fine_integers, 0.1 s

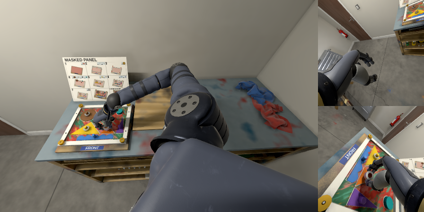R 498 -250 928, 1 0 -100, 89 46 0, 24, tips 15 26 124, 24 65 125, 6 65 126, -10 43 56, -22 42 51. L 376 482 1241, 0 0 -100, -94 34 0, 34, tips 15 -22 124, 24 -72 126, 6 -71 125, -10 -40 66, -22 -39 60. Base. Head -65 49. Camera 83 -71 1498, 28 -59 -75, -91 -42 0
49798,-25006,92772,16301,26775,-23,2412,1532,2603,12445,2403,6536,12529,591,6493,12583,-1001,4323,5580,-2198,4205,5078,37562,48158,124135,17978,-25724,43,3402,1495,-2247,12400,2372,-7172,12574,629,-7125,12518,-972,-3999,6590,-2159,-3877,5987,0,0,0,-11331,8548

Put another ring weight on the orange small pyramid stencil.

49738,-25019,91213,16306,26784,-37,936,1601,3648,12226,2232,5931,12345,590,6012,12399,-1032,4262,5604,-2160,4206,5070,37577,48157,124113,17977,-25723,45,3420,1506,-2227,12402,2383,-7218,12574,625,-7054,12524,-980,-4025,6547,-2143,-3877,5996,0,-9,1,-11329,8548
